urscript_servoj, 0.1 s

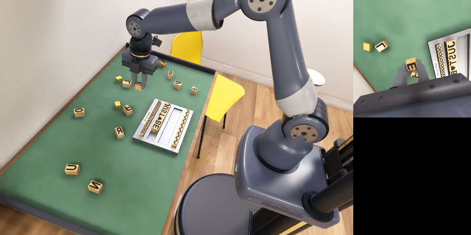R joints 6 46 69 0 66 86, 592 -55 97, 0 0 -100, -100 3 0, 23. Torso joints 516. Base. Camera 351 536 627, 9 -68 -73, -94 -29 15
servoj([0.1041, 0.7986, 1.1966, 0.0017, 1.1457, 1.5000])
rq_move(202)
set_torso([0.516])
set_base([0.000, 0.000, 0.0000])

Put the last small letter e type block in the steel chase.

servoj([0.0225, 0.7081, 1.3576, 0.0018, 1.0760, 1.5755])
rq_move(222)
set_base([0.000, 0.000, 0.0003])
